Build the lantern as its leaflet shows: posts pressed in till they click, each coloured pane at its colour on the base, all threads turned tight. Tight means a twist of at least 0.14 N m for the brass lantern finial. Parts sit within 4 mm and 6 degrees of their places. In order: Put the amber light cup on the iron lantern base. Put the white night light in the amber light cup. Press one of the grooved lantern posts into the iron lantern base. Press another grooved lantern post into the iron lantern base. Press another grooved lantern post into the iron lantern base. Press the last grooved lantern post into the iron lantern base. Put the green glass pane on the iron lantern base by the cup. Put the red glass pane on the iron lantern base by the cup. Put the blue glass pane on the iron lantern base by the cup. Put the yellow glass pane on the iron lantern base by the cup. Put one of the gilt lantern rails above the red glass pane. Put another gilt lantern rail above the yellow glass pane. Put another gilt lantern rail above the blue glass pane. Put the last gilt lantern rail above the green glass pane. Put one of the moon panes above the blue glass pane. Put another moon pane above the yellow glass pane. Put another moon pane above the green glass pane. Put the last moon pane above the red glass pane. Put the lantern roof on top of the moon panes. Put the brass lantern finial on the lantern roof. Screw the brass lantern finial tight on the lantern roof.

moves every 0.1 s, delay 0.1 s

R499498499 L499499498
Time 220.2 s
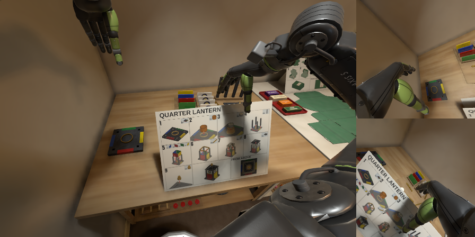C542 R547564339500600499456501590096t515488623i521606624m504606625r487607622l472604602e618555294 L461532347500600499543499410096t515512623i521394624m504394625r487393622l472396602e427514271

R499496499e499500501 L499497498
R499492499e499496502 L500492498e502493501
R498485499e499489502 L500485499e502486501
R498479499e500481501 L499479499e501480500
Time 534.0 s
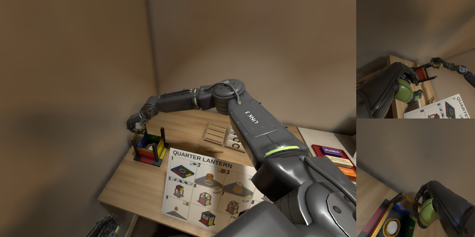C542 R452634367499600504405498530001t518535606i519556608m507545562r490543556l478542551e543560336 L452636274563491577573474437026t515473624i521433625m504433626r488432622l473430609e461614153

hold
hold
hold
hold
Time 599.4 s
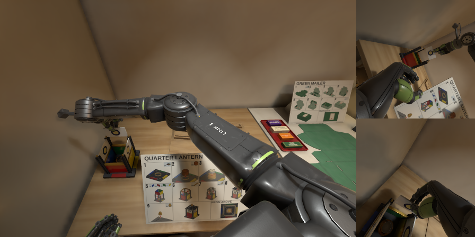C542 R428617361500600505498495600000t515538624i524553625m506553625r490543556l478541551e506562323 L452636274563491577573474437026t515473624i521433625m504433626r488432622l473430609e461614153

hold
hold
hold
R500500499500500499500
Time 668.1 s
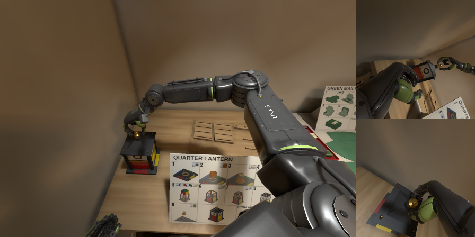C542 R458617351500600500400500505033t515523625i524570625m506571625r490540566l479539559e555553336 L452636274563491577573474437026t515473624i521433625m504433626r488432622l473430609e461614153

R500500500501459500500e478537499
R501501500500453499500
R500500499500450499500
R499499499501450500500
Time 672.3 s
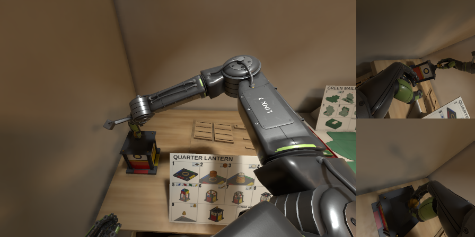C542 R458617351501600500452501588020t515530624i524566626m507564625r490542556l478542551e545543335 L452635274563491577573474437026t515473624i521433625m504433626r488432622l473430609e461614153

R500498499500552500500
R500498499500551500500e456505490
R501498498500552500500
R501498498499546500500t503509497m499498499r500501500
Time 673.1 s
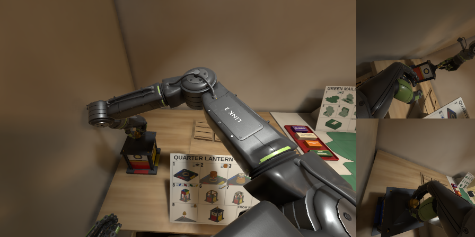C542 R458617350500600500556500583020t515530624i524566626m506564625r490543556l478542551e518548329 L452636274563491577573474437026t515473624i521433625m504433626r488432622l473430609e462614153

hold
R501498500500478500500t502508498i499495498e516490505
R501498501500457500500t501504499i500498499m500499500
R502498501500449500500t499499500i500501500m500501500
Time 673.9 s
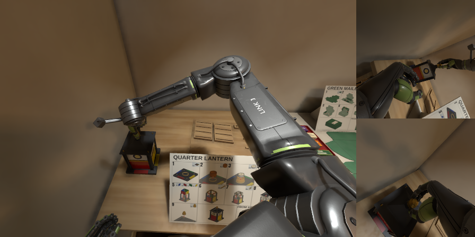C542 R458617351501600500461500592027t516526624i524569625m506567625r490543556l478542551e538543334 L452635274563491577573474437026t515473624i521433625m504433626r488432622l473430609e461614153

R501500500500452500500t500499500i500501500m500502500r500499502l501498502e529497501
R500500500500458501500t499498500r500498506l501498506
R499499501500466501500r500499504l500499504
R500499501499471501500l500499503
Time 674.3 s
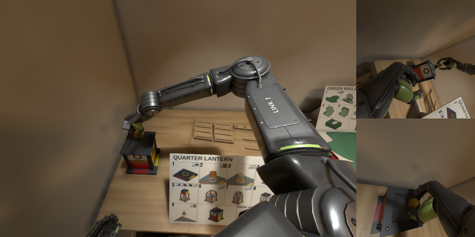C542 R458617351501600501412501547031t515524624i524571625m506570625r490541560l479540555e551543335 L452636274563491577573474437026t515473624i521433625m504433626r488432622l473430609e461614153

R499499501500471501500m501501501r500500502l500500502
R500500501500470500500l500500503e504533504
R501500500500469500500e502540503
R501500500500467500500r500500502e494540501 Le497502498
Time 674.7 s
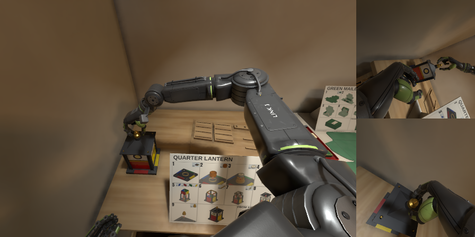C542 R458617352500600500400500505032t515523624i524571625m506571626r490541563l478540558e554551336 L452636274563491577573474437026t515473624i521433625m504433626r488432622l473430609e461614153

R501499500501463500500r500500502l501500501
R500499500501458500500
R499501499501453499500r500500502
R499500499500450499500i500499500r500499501
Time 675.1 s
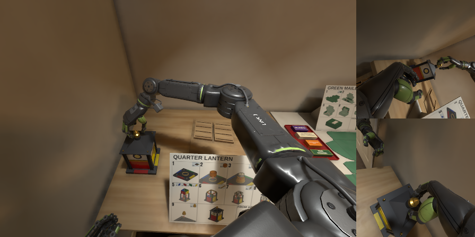C542 R458616352500600500410500457033t515523624i524571625m507571626r490541564l479540559e547564336 L452635274563491577573474437026t515473624i521433625m504433626r488432622l473430609e460614153

R499499499500452500500r500499501e440499488
R500500498501454500500
R500499498501464499500
R501499498501482499500
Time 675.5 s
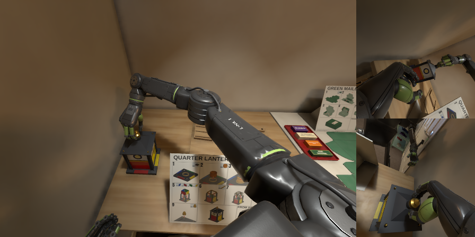C542 R457617351499600499467499406032t515523624i524570625m507571626r490540566l479540559e523565332 L452636274563491577573474437026t515473624i521433625m504433626r488432622l473430609e461614153

hold
R503499501
hold
hold
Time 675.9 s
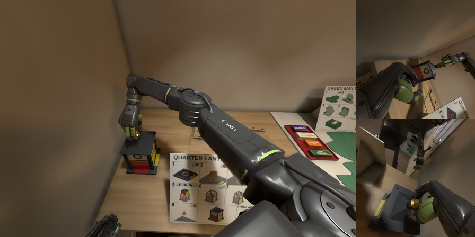C542 R458617351499600500476499403032t515523624i524570625m507571626r490540566l479540559e516565329 L452636274563491577573474437026t515473624i521433625m504433626r488432622l473430609e461614153

hold
Rt500504501i500495500m500494500
hold
Ri500494500m500494500
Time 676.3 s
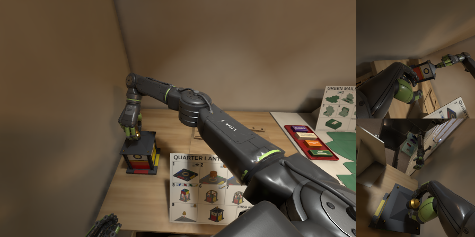C542 R458617352500600500475500403028t515525624i524568626m507568626r490540566l479540559e516565329 L452636274563491577573474437026t515473624i521433625m504433626r488432622l473430609e461614153

Rt500505500i500496500m500499500
Rt500504498i500498499m500497498
Rt501508498i499497499m500495498r500500497l500500498
R501499500500508500500t501509497i499496498m499494497
R501498501500525500500i499495499r500500497l501500497e537500515
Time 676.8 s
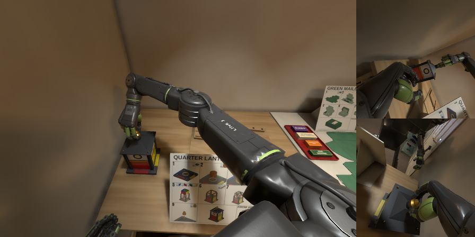C542 R458617351500600500475500403022t515529624i524565625m507566625r490540565l479540559e516565329 L452636274563491577573474437026t515473624i521433625m504433626r488432622l473430609e461614153

R502498501500538500500i499494499m499494498r500500497
R503498501500546501500r500500497l501500498
R502498501500550501500r500500497l500500498
R502498501500549501500m500493498r500500497l500500498e551493506
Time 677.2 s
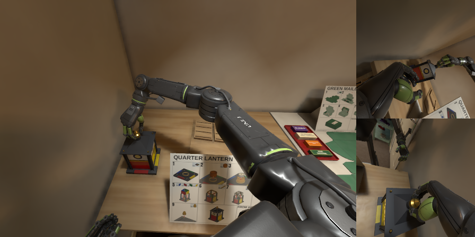C542 R458617352501600500432501427021t515530624i524565626m506566625r490540561l479540556e536566335 L452636274563491577573474437026t515473624i521433625m504433626r488432622l473430609e461614153

R501498501501546501500e540481503
R501497501500542501500t500506499i499493498r500501497l500501498
R502497501500537502500e518476500
R502498501500535501500
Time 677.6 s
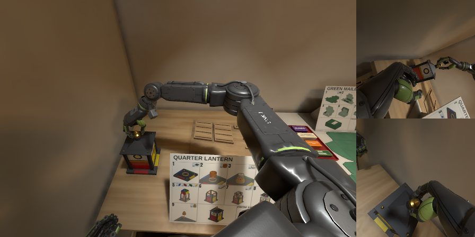C542 R458618351501600500401501487021t516530624i524565626m506566626r491540558l479540553e552560337 L452636274563491577573474437026t515473624i521433625m504433626r488432622l473430609e461614154

R501498501500534501500t499508498i499494498m500494498r499501499l500501499e503472498
R501498500500533500500
R501498500501532500500
R501498500501534500500t500508498r500502499l500501499
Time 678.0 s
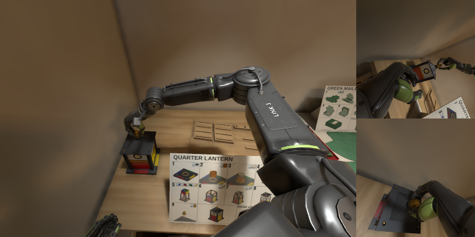C542 R458617351500600499407501537020t515529624i524564625m506565626r490541557l478541552e554549336 L452635274563491577573474437026t515473624i521433625m504433626r488432622l473430609e461614153

R501498500500540500500e481492499
R501498500500545500500
R501498500500548500500
R502498499500550500500t500507498i499496499m500496498e459498495
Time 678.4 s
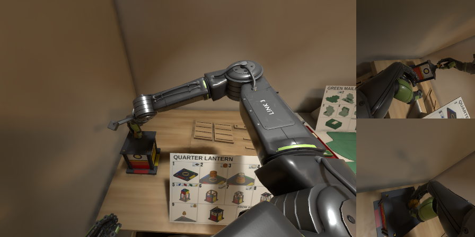C542 R458617351501600500443501582021t515529624i524564625m506565626r490543556l478542551e546546335 L452635274563491577573474437026t515473624i521433625m504433626r488432622l473430609e461614153

R502498499500551500500t500505499i499497499m500496499l500499500
R502498499500551500500r500500501l500499501
R501499498500552500500m500497499e456509488
R502499497500547499500t500507498l501500501
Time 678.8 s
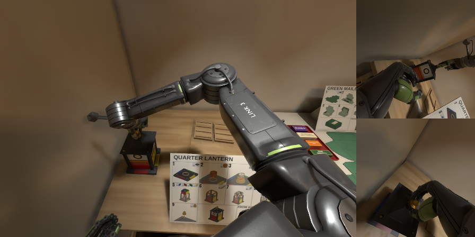C542 R458617351500600500515500599021t515528624i524564625m507565626r490543556l478542551e529548333 L452636274563491577573474437026t515473624i521433625m504433626r488432622l473430609e461614153

R502499497500527499500
hold
R503498499t501507498 L502499499
Rt501508498i499496499m500496498l500500499
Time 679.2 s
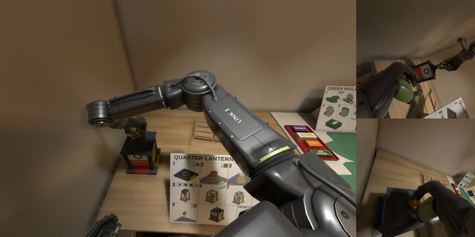C542 R458617350500600500556500583021t515528624i524564625m507565626r490543557l478542552e519551330 L452635274563491577573474437026t515473624i521433625m504433626r488432622l473430609e462614153

Rt500510498m499495498r500500499
hold
R502498500500495500500t500507498i499497499m500497499
R502498500500476500500t500502500i500499500m501499500
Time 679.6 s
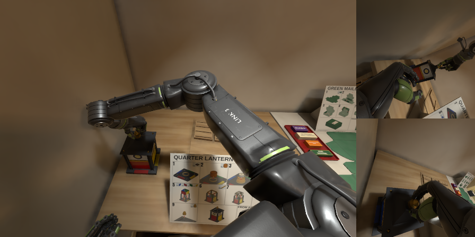C542 R458617350500600500556500583021t515529624i524564625m506564625r490543556l478542551e518551330 L452635274563491577573474437026t515473624i521433625m504433626r488432622l473430609e461614153

R502499501500457500500t500498500i500501500m501501500r500500501l500500501e534488511
R503498501500449500500t500496500i500503500m500504500
R502498501500448500500t499496500i500504500m500505500e544491510
R501499501500447501500
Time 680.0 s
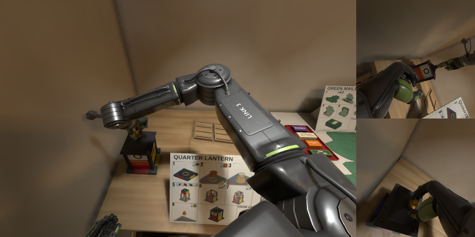C542 R458617351501600500508500600025t516526625i524566625m507566625r490543557l478542552e530547333 L452635274563491577573474437026t515473624i521433625m504433626r488432622l473430609e461614153

R500499500500448501500i500502500m500503500r500499502l501499502
R501500500500449500500i500502500r500498504l501498503e539501503
R501499500501451501500r500500504l500499502e529495500
R500498500501457501500r500499505l501498503
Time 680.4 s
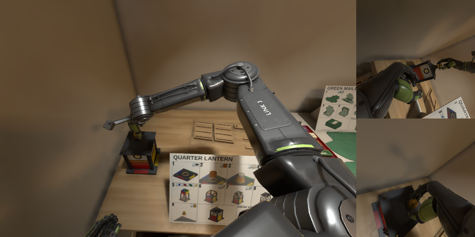C542 R458617351502600499436502577032t515523625i524569625m507570625r490542559l478540554e547547335 L452636274563491577573474437026t515473624i521433625m504433626r488432622l473430609e461614153

R500498499500464501500r500499505l501498503
R499498500500469501500
R500498501500470501500l500500502
R500499500500469501500e503529503
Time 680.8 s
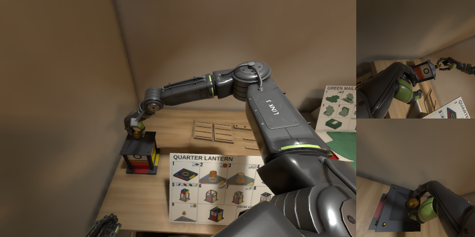C542 R458617351501600500405501531033t515523625i524570625m507571625r490541565l479538557e553547336 L452635274563491577573474437026t515473624i521433625m504433626r488432622l473430609e461614153

R500499500501469501500r500500501e499537503
R501500501501466500500l500500501e492540500
R501501500500459499500
R500500499500453500500l500501501
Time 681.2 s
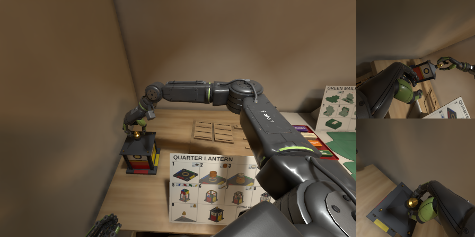C542 R458617352500600500400500490033t515523625i524570625m507571625r490540566l479538558e552562336 L452636274563491577573474437026t515473624i521433625m504433626r488432622l473430609e461614153

R499500499501450500500
R499499499501450500500
R500499498500453500500
R501500498501457499500i500499500
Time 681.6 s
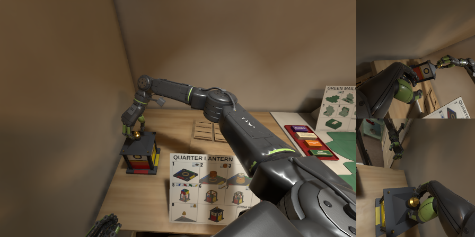C542 R458617352500600500430500428033t515523625i524571625m507571625r490541566l479539559e533567334 L452636274563491577573474437026t515473624i521433625m504433626r488432622l473430609e461614153

R501499499501472499500
R501498499501488499500
R502498501
hold
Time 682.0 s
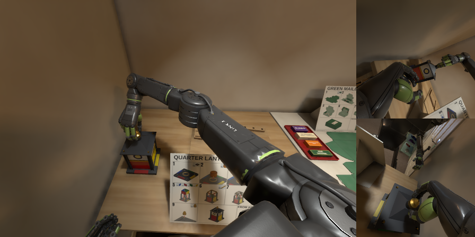C542 R458617351499600499476499403033t515523625i524570625m507571625r490540566l479539559e516566329 L452636274563491577573474437026t515473624i521433625m504433626r488432622l473430609e462614153

hold
hold
Rt500505500i500497500m500496500
Rt500506500i500495500m500495500
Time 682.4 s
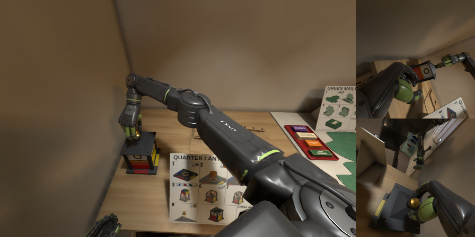C542 R458617352500600500476500403033t515523625i524570625m507571625r490540566l479539559e515565328 L452636274563491577573474437026t515473624i521433625m504433626r488432622l473430609e461614153

Rt500506500i500495500m500495500
Rt500501500i500499500m499499500
Rt500504499i500498499m499498499r500500499l500500499
Rt500508497i499496498m499496498r500500497l500500497
R501499500500501500500i499496499m500496498l501500497
